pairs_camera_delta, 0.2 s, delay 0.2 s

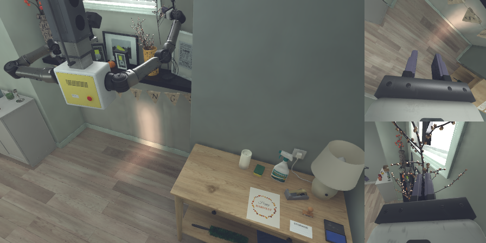R -142 -871 1734, -72 -54 45, 69 -61 38, 4. L -996 -503 1861, -3 49 87, 100 -4 6, 34. Base. Camera 1380, 0 -79 -62

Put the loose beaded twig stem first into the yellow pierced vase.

R: position x=-60 y=-14 z=+20 rotation rx=+0.5 ry=+0.0 rz=+0.1 grip=-4 | L: position x=+0 y=+0 z=+0 | base forward=+0 left=+0 turn_left=+0.0
